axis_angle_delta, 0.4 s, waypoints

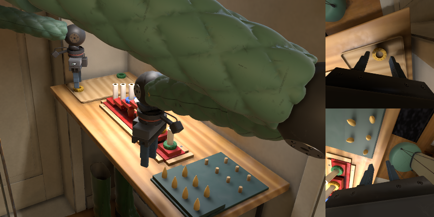R 453 -291 106, -1 0 -100, -97 -23 1, 35. L 735 350 42, 0 0 -100, 74 67 0, 56. Base. Camera -169 -800 684, 71 53 -47, 62 -78 5

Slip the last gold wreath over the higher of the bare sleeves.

right position: 0.0 0.0 0.0; rotation: 0.84 -0.54 0.03 0.1
left position: -0.1 0.0 -2.4
base: 0.0 0.0 0.0
